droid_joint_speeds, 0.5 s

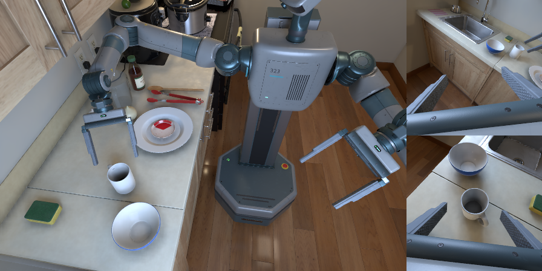R joints 49 105 -49 109 -69 52 -18, 502 -588 126, 56 23 -80, 38 -93 0, 128. L joints 62 33 -29 128 -105 82 41, 574 49 243, 43 -75 -50, -68 -63 36, 128. Torso joints 666. Camera 940 -196 819, -64 -11 -76, -15 99 -2

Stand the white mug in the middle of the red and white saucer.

[-0.08, -0.13, -0.02, -0.02, -0.15, -0.09, 0.09, 0.00, 0.00, 0.00, 0.00, -0.01, 0.00, 0.00, 0.00, 0.00, 0.000]
